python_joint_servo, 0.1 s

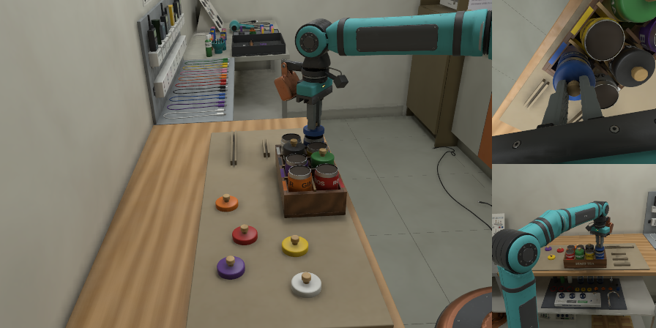R joints 12 3 93 0 85 7, 672 -131 1001, 0 0 -100, 33 94 0, 16. Camera 497 961 1466, 29 -84 -47, -95 -30 -5
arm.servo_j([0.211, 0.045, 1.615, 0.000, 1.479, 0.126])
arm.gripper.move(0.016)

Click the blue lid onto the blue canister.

arm.servo_j([0.211, 0.046, 1.619, 0.000, 1.475, 0.126])
arm.gripper.move(0.000)
